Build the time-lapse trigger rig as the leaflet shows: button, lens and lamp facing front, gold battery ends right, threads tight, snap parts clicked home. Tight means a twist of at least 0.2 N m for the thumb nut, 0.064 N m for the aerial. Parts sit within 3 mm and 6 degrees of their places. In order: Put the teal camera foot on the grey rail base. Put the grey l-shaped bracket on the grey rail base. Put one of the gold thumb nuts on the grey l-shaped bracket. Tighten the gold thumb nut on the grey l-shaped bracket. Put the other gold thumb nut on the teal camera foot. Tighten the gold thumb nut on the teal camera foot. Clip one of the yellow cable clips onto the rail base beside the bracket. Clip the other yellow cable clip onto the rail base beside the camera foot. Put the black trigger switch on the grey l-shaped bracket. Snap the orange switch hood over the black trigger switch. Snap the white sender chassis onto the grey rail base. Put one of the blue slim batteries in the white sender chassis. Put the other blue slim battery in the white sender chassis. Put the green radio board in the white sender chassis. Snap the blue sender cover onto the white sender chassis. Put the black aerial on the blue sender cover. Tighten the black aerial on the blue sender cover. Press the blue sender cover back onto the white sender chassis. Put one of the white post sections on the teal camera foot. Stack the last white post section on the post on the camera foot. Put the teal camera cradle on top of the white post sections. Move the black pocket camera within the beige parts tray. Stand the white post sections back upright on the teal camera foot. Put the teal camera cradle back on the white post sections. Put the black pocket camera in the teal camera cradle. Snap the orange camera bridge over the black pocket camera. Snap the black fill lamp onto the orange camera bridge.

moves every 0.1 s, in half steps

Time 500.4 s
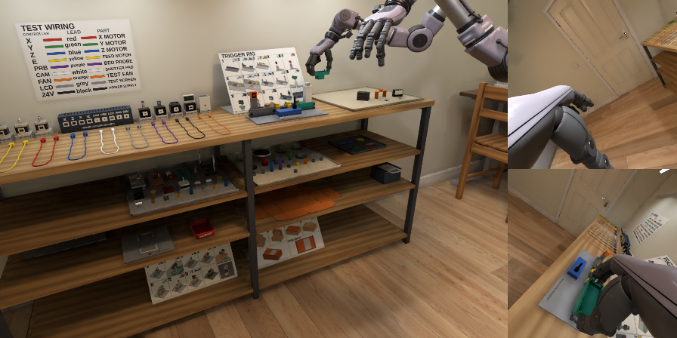C523 R567556636501600499406500467061t515510624i524586626m505586625r488542556l472540551e661524616 L570528479484597480576525560096t515512623i526395624m505394625r484394622l460398603e655532465

R429500533
R454512520
R476520511
R493518503
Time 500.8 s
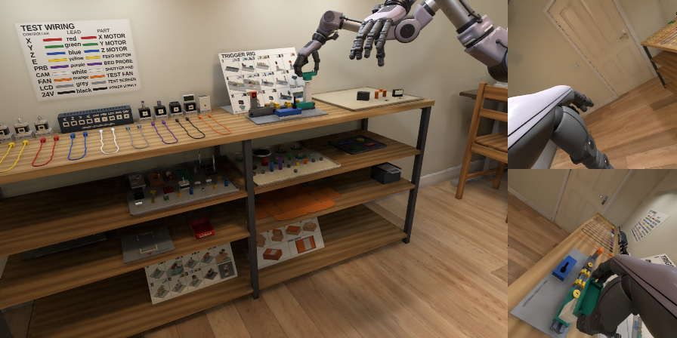C523 R556558641501600500405500467061t515510624i524586626m505586625r488542556l472540551e651516618 L570528479484597480576525560096t515512623i526395624m505394625r484394622l460398603e655532465

hold
hold
hold
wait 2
R502500501
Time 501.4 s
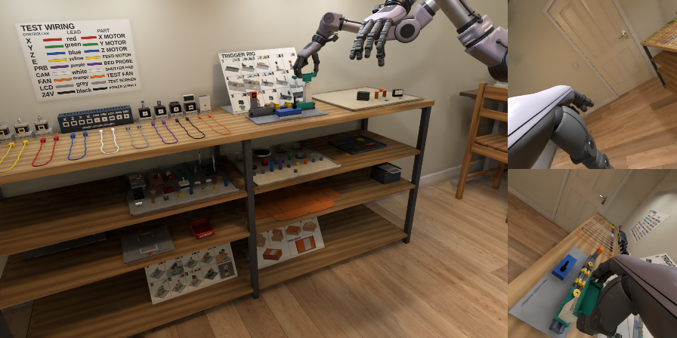C523 R556559641500600500405500468061t515510624i524586626m505586625r488542556l472540551e651516618 L570528479484597480576525560096t515512623i526395624m505394625r484394622l460398603e655532465

hold
hold
hold
R501502503498500499500
R502506504494500498500
